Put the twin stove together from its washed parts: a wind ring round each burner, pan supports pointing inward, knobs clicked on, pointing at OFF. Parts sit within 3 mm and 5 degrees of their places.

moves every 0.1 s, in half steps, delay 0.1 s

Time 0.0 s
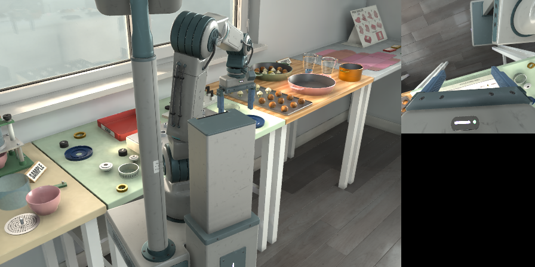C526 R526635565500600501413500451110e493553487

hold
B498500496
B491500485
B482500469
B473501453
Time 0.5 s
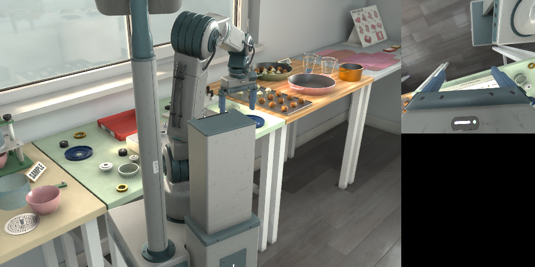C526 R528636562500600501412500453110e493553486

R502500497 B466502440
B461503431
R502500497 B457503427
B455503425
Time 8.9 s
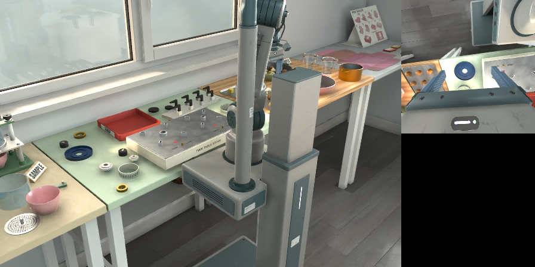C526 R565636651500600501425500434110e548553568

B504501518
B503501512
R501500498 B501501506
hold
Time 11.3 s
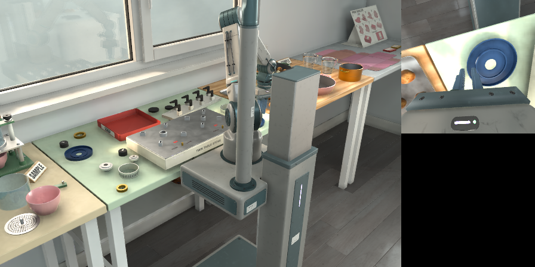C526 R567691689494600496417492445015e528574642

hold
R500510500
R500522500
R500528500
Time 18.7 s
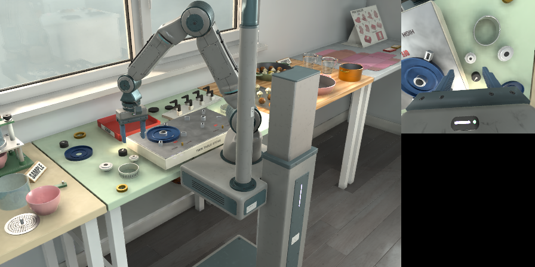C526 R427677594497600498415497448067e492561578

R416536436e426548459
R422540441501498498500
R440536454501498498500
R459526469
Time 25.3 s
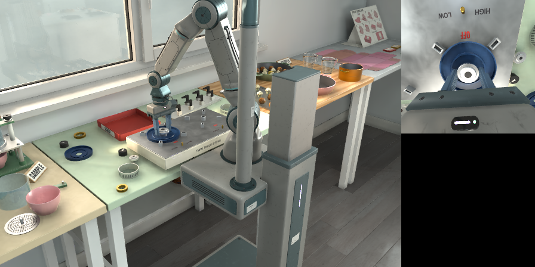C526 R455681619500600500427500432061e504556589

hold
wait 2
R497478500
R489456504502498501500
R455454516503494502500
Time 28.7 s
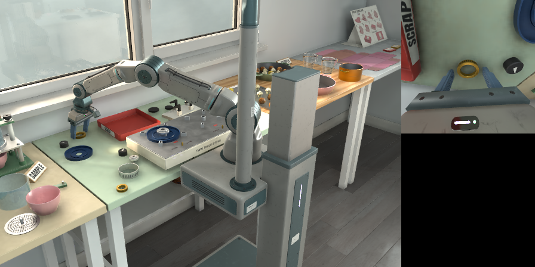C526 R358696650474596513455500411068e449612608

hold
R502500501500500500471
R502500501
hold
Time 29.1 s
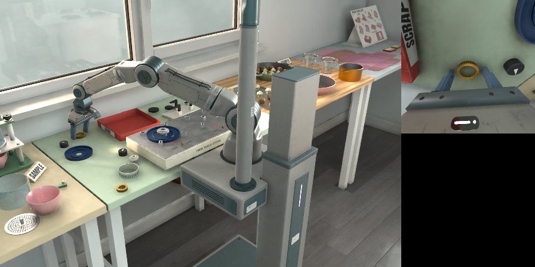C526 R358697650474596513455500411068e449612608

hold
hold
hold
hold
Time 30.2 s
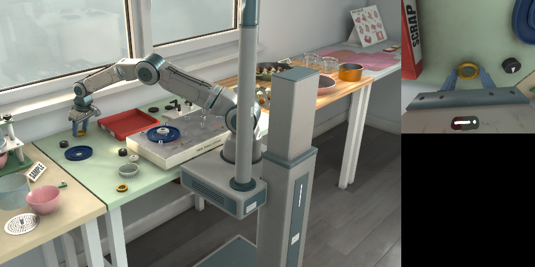C526 R360693649474596513456500410052e451608607

R603454468500474500500
R607456466498472499500
R607460466498472499500e580408493
R608464467498472499500
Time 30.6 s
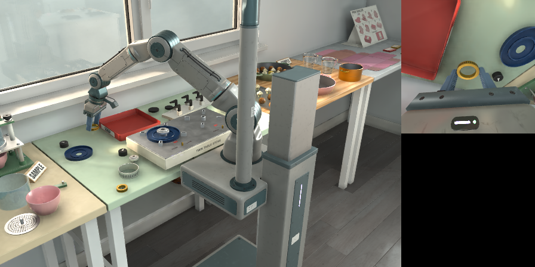C526 R381683643471595508474500403052e469581606

R609468465498472499500
R608470464498472499500
R609474465498470499500
R611474464500470500500
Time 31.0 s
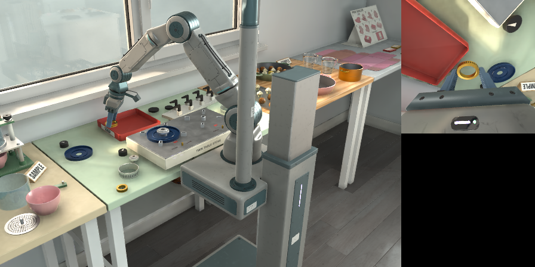C526 R404676635470595502494500400052e488567605

R612478465500472500500
R612480465498472499500
R612484465498470499500
R611488464498470499500
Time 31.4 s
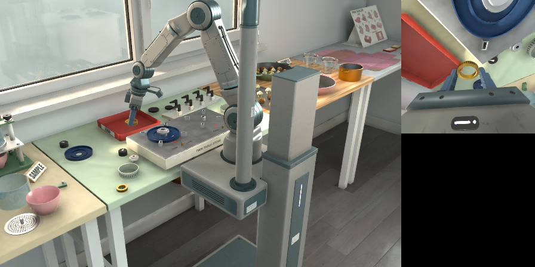C526 R424672629470595497512501401052e502559602

R611494464498470499500
R605502467498472499500
R585506474500478500500
R559506482500484500500
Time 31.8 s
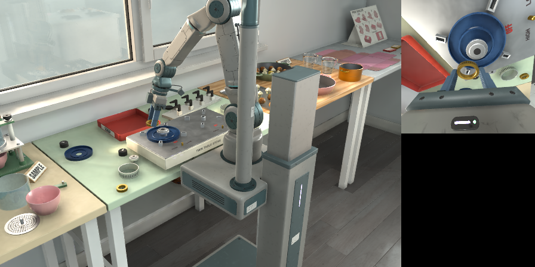C526 R449672621472595490535501406052e519553594

R530504490
hold
R500500500
hold
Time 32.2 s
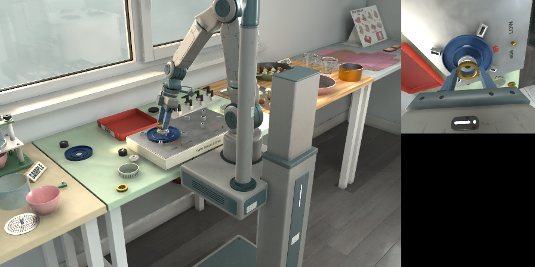C526 R455672619472595489539501408052e521553592

R500502500
R499512502
R499522502
R499522502
R500516500
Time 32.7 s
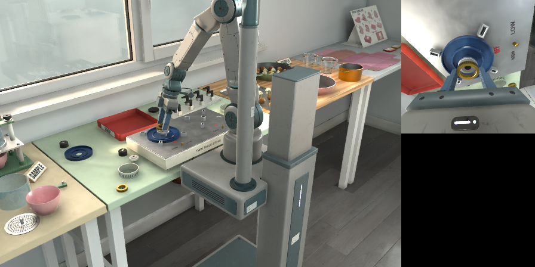C526 R455676619472595489539501408052e519553595

R501508498
hold
hold
R500502500500500500512
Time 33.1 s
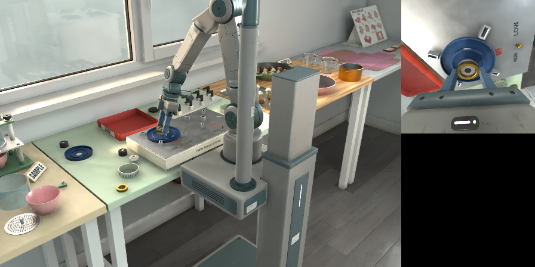C526 R455677619472595489539501408052e518554596

hold
hold
hold
hold
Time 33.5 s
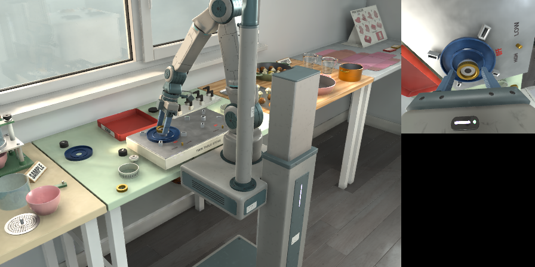C526 R455677619472595489539501408064e518554596

hold
R500478503
R498458513500504500500
R490460550501512498500
R479478590501522496508
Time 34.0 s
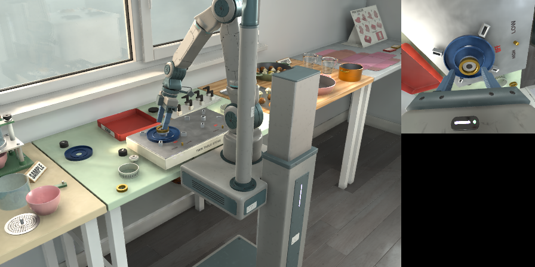C526 R454671623472596490536501407064e521553593

R474494616501528496500
R475502619500530497500
R477508616501530498500
R476516617501530498500
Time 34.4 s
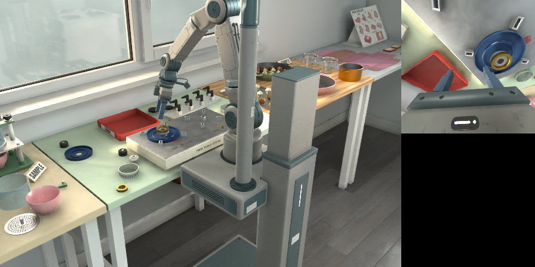C526 R449670644473596495518500402072e515555602

R477520616501530496500
R477520616501528496500e451538558
R476520615501528498500e449540557
R476522615501530498500e451546558
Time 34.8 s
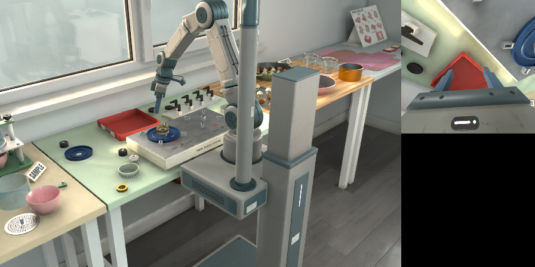C526 R444675671475597501495500400072e504564618

R477526616500530497500
R478528614501528496500
R478532611502528497500
R478536609501528498500
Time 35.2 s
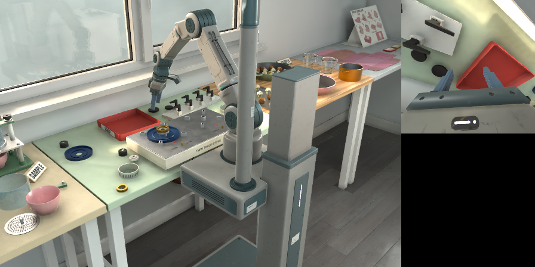C526 R440679692478597505477500403072e496573628

R478542609500528497500
R480544603500526497500
R482540579501520498500
R489528554502514501500
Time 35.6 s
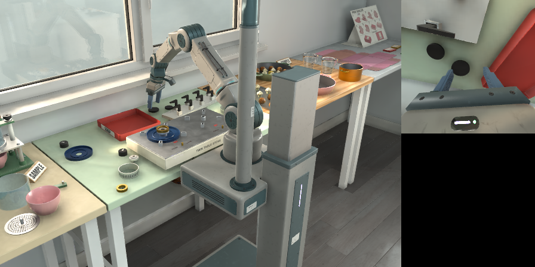C526 R435688714481598508459500409072e487589641

R497514528502508501500
R500504510
hold
hold
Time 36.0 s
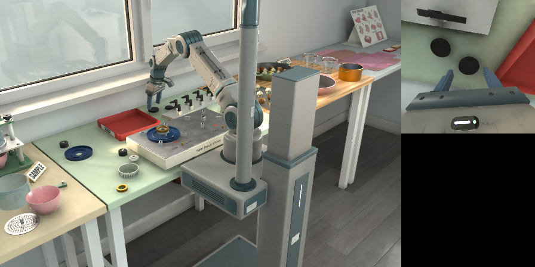C526 R435691719482598509455500411072e485596645

R497512498
R495522496
R497528498
R500526500
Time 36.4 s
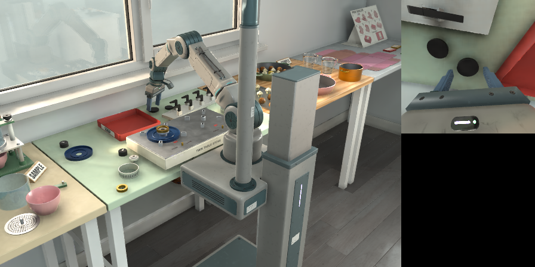C526 R434694719481598510455500411072e485597645

R501520498
R501512498
hold
hold
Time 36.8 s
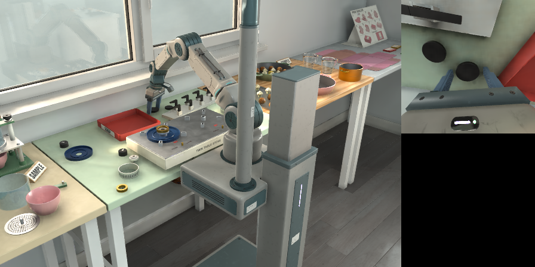C526 R434697718481598510455500411072e484599646

R500500500500500500471
hold
hold
hold
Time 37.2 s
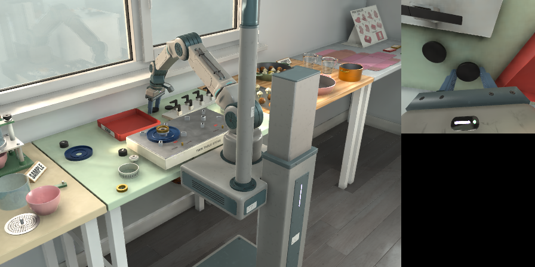C526 R434697718481598510455500411054e484599646

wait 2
R499478494
R503458482500498500500
R510444450500492500500
R519448416498486499500
R522450396500484500500
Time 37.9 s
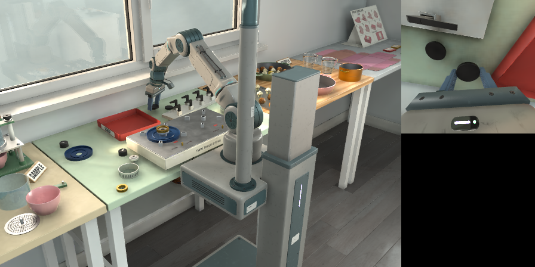C526 R435691714481598509457500410054e486592642

R522454391500484500500
R524458390498484499500
R524462390498482499500
R525466388498482499500
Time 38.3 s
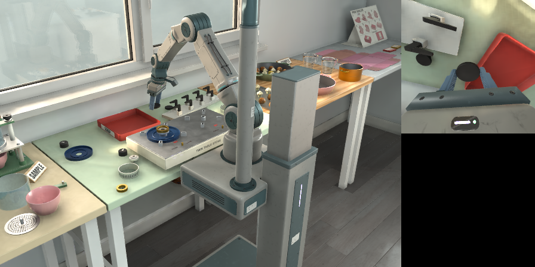C526 R440680689480598507469500405054e495572625

R525470388500482500500
R525472388499482502500
R523474387497484500500
R523474387498484499500
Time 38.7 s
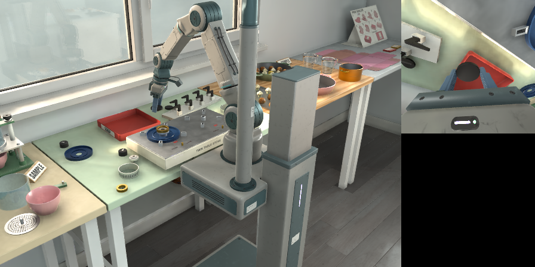C526 R445674666479598505481501402054e504561611

R524476385498482499500
R526480387500482500500
R526486387500482500500
R523494387500482500500
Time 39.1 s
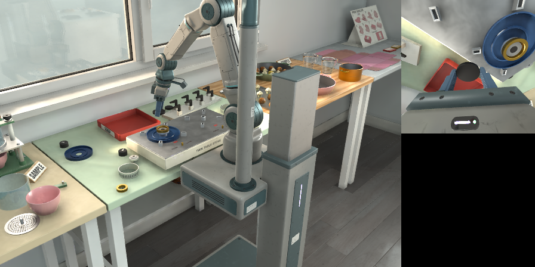C526 R450670642479598502493501400054e514555597

R522500391498484499500
R521504413498488499500
R513506440500490500500
R506504469
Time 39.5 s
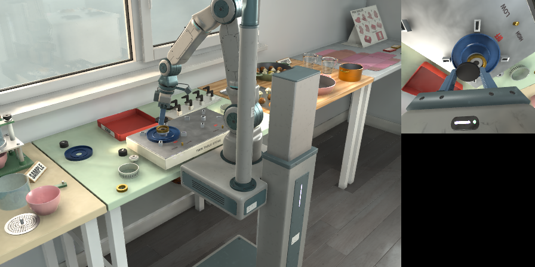C526 R455671622479598500504501400054e521552589

hold
hold
hold
hold
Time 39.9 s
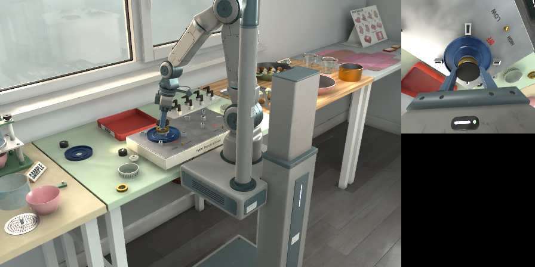C526 R455671620479598500506501400054e521552588

R500512500
R500524500
R498526499
R500518500
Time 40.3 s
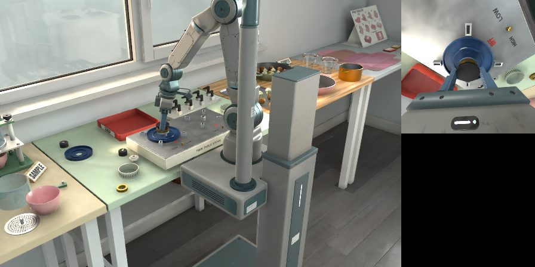C526 R455674620479598500505501400054e520553590

R500508500
hold
R500500500
hold
R500500500500500500512
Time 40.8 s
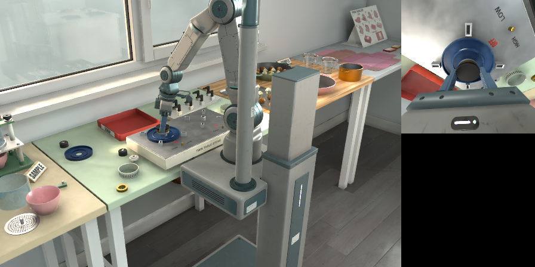C526 R455676620479598500505501400054e518553591

R500500500
hold
hold
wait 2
R502480504
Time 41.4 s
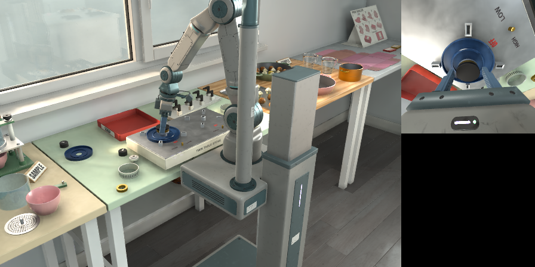C526 R455676620479598500505501400066e518553591

R510460513500502500500
R533458540500508497500
R555470567499514494540
R567486586499518494540
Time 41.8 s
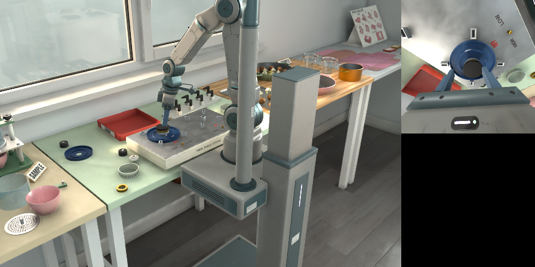C526 R459669625480598500502501400066e523552588

R572498590499520494540
R573506589499520494511
R572510590499518494500
R573512589500518493500
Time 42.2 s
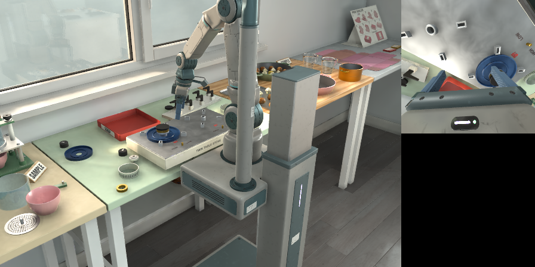C526 R474669643484599502488500401110e524552591

R572512590500518493500
R571512589499520494500
R571512589499520494500
R573512589498520493500
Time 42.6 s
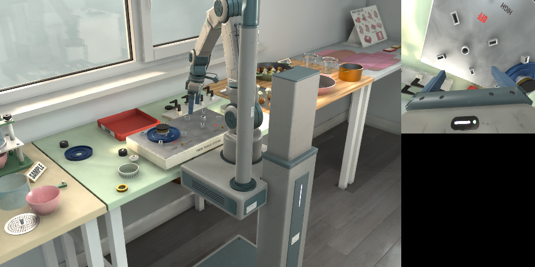C526 R489671662488599503474500403110e522554600

R573512589498518493500e482518557
R571512589499518494500
R571512589499518494500
R572516587499520494500
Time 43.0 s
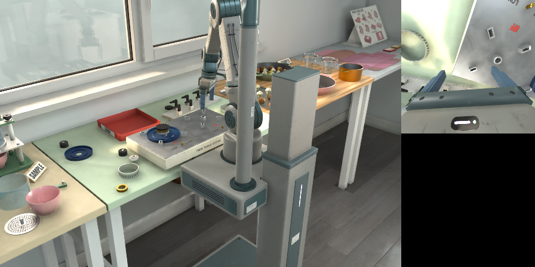C526 R506674683493600502461500408110e519559615

R572520587498520493500
R569530585498518493500
R567538584498518496500
R565544580498518496500
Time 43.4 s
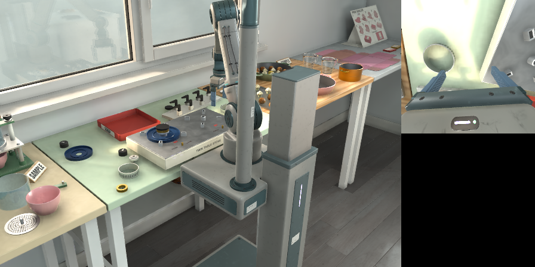C526 R519679698497600501450499413110e518565627

R561544574498516496500
R548538559498512496500
R534528541500508497500
R517514521
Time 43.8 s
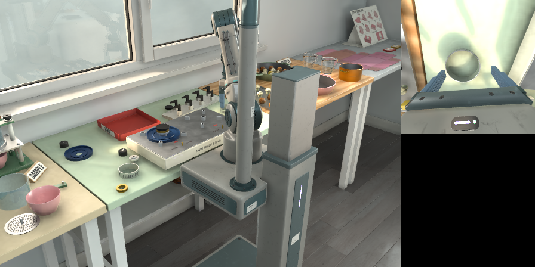C526 R530687713499600499441499419110e520575642

hold
hold
hold
hold
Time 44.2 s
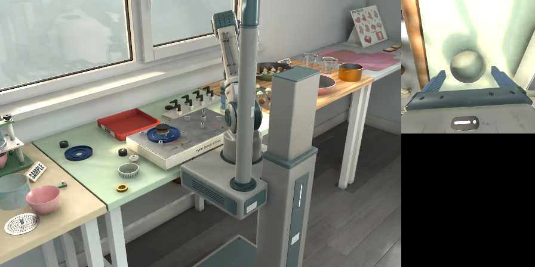C526 R532688714500600500440500420110e520578645

R500512500
R500524500500502500500
R500530500
R500526500
R500518500
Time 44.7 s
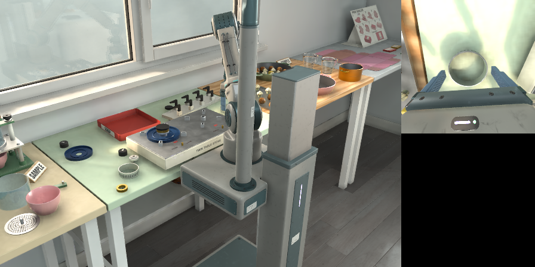C526 R532693714500600499440499420110e520580647

R500512500
hold
hold
R500500500500500500475
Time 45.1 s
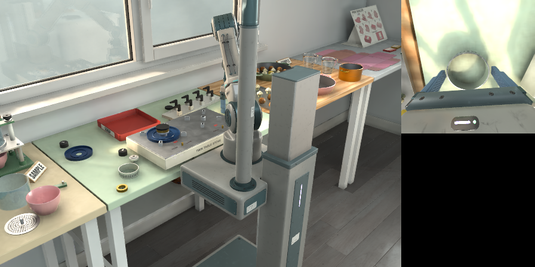C526 R532695714500600500440500420110e520581648

hold
hold
hold
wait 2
R495478496
